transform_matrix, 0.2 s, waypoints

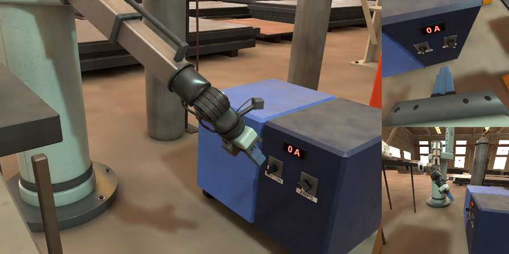R 354 776 431, -33 56 -76, 78 61 11, 0. Camera 1179 704 864, -91 -12 -39, -13 99 2
matrix: -0.527 0.785 -0.327 0.354 0.558 0.609 0.563 0.776 0.641 0.114 -0.759 0.431; gripper: 0.000

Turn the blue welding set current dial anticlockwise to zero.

matrix: -0.572 0.739 -0.356 0.345 0.513 0.661 0.548 0.819 0.640 0.131 -0.757 0.416
